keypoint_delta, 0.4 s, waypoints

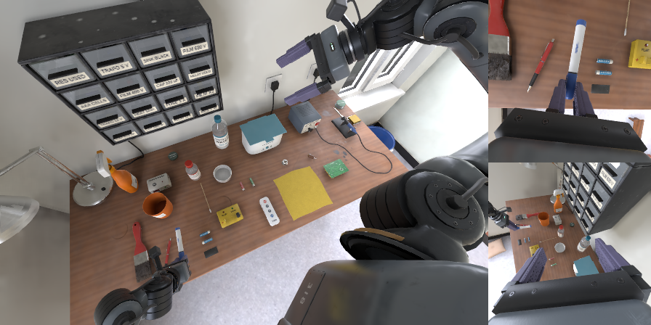R 102 299 377, -78 63 6, -14 -26 95, 94. L -220 738 -6, -5 93 35, 95 -6 31, 19. Base. Camera 808, 0 89 46, 100 0 0

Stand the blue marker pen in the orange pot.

R500500500 L474471523497486522541494522 B500500500
